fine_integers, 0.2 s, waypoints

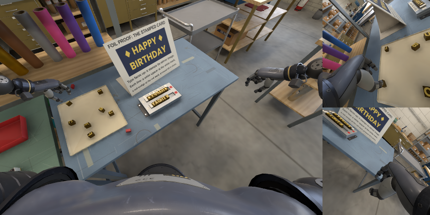R 540 -441 132, 4 3 -100, 77 64 5, 21, tips 15 22 125, 15 72 126, 7 43 74, -10 40 66, -21 39 59. L 487 522 85, 4 -3 -100, -88 47 -5, 21, tips 15 -22 125, 15 -72 126, 7 -43 74, -10 -40 66, -22 -40 59. Base. Camera 118 2 601, 52 2 -85, 3 -100 0
53953,-44060,13243,13211,28272,712,2097,1534,2188,12463,1494,7227,12551,655,4344,7373,-972,4006,6626,-2134,3936,5911,48731,52169,8511,-16048,26777,-721,2093,1541,-2179,12486,1484,-7236,12567,658,-4308,7421,-999,-4007,6584,-2157,-3951,5944,0,0,0

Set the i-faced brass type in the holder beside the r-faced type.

53986,-44075,13207,13212,28279,708,2112,1527,2206,12461,1483,7199,12550,652,4353,7393,-975,4011,6640,-2133,3970,5909,48704,53798,6841,-15470,27090,-756,2078,1530,-2199,12486,1478,-7212,12514,650,-4335,7374,-1002,-4016,6575,-2117,-3958,5893,0,0,0
